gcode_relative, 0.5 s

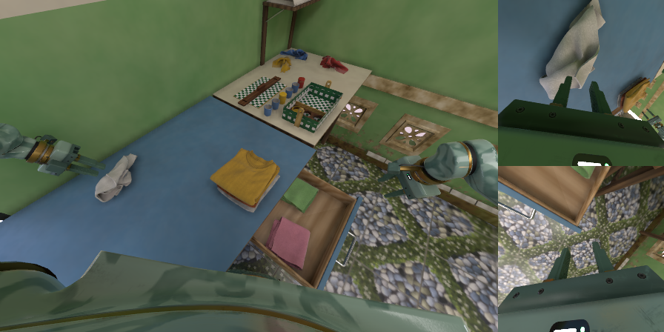R 460 -394 888, 20 6 -98, 95 25 21, 42. L 384 595 882, 22 -47 -86, 44 -74 52, 34. Base. Head 9 54. Camera 135 11 1370, 58 9 -81, 15 -99 0

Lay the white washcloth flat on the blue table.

T2 G91 G1 X6.6 Y-13.5 Z-26.7 A-0.3 B0.9 C1.6 S30.2
